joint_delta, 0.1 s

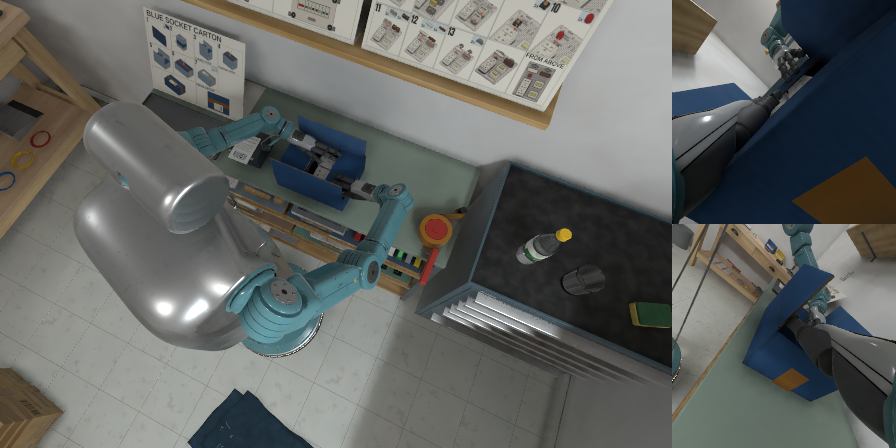R joints 42 10 -37 46 81 -74 -93, 464 -63 912, -3 21 -98, -14 97 21, 28, tips 56 104 74, 26 141 100, 4 152 103. L joints 26 19 -21 51 96 -58 -96, 488 157 885, 18 -40 -90, -36 82 -44, 30, tips 56 -104 75, 27 -143 97, 4 -154 101. Torso joints 477. Base. Camera 63 -388 2072, 23 25 -94, 71 -70 -1

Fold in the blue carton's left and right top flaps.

R502499499496498500499501t500500500i500502495m500499501 L502497499492499501496499t501500500i500500500m500501502 B500500500
